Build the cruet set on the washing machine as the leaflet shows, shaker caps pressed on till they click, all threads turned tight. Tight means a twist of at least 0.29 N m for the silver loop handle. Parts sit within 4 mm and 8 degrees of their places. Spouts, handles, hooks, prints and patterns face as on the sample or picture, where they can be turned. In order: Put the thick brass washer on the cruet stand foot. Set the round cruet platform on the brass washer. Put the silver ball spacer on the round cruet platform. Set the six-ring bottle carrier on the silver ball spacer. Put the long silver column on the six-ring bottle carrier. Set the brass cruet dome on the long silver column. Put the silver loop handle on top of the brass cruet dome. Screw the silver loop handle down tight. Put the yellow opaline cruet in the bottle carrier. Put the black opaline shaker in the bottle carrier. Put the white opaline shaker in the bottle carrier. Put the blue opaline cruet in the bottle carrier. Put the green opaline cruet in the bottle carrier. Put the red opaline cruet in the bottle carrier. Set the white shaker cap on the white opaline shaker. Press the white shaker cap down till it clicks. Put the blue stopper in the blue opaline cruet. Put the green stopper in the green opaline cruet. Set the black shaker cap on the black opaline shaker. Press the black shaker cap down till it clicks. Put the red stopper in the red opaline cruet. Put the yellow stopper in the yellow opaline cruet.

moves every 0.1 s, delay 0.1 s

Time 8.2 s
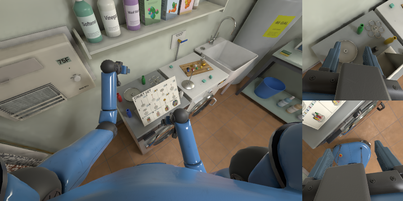C556 R528679327492597525599506510094e552652241 L450635407512570571599501483052e442634296

hold
hold
L505499500 B500500500
R501501500 L502501500
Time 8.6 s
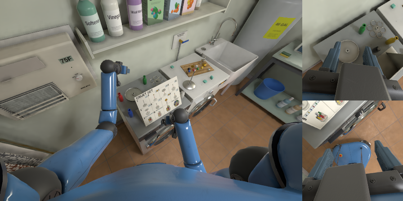C556 R529679327493597525599505510094e554652241 L451635407512570571599500483052e444634296

R498505500e500506500 L498506499e500506500
R497511499e500513500 L496512499e500513500
R499517499e500519500 L497517500e500518501
R500521500e500521500 L500521501e500521500
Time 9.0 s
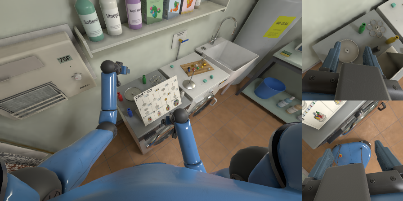C556 R529679327493597525599505510094e554652241 L451635407512570571599500483052e444634296

R502526501e500521499 L502525500e500523498
R502525500e500520498 L502524500e500522498
R500521500e500520499 L501521500e500520499
R499519500e500520500 L500520499e500520500
